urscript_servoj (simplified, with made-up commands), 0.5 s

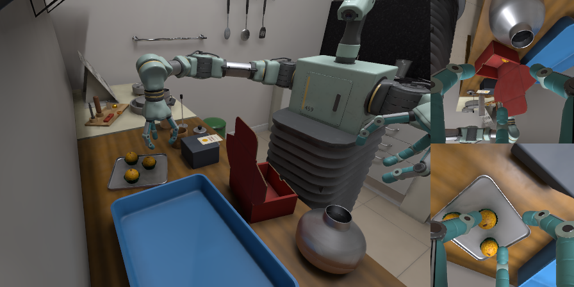R joints 96 35 -88 66 -127 118 85, 613 -276 110, 1 1 -100, 5 100 2, 62, tips 0 -39 146, 33 19 146, -34 20 147. L joints 93 79 -57 123 -93 103 65, 374 290 250, 26 -50 -82, 73 66 -17, 81, tips 0 49 147, 42 -24 147, -42 -24 147. Torso joints 275. Base. Camera 884 400 503, -53 -69 -50, -80 60 2
right: servoj([1.6796, 0.6060, -1.5423, 1.1581, -2.2103, 2.0535, 1.4907])
right: rq_move(144)
right: set_thumb([0.000, -0.039, 0.146])
right: set_index([0.033, 0.019, 0.146])
right: set_middle([-0.034, 0.020, 0.147])
left: servoj([1.6301, 1.3817, -1.0014, 2.1460, -1.6224, 1.7923, 1.1275])
left: rq_move(109)
left: set_thumb([0.000, 0.049, 0.147])
left: set_index([0.042, -0.024, 0.147])
left: set_middle([-0.042, -0.024, 0.147])
set_torso([0.275])
set_base([0.000, 0.000, 0.0000])

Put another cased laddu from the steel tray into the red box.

right: servoj([1.6179, 0.4672, -1.5715, 0.7959, -2.1944, 1.9635, 1.2939])
left: servoj([1.6306, 1.3834, -1.0005, 2.1476, -1.6206, 1.7920, 1.1278])
left: rq_move(108)
left: set_thumb([0.000, 0.050, 0.147])
left: set_index([0.043, -0.025, 0.146])
left: set_middle([-0.043, -0.025, 0.146])
set_base([0.000, 0.000, 0.0004])
